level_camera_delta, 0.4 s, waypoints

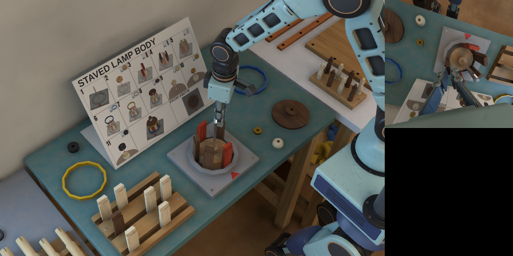R 91 1090 896, 0 100 0, -30 0 -95, 9. Base. Camera 2028, 1 78 62, 100 -1 0

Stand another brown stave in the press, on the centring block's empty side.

R500501500500500500515
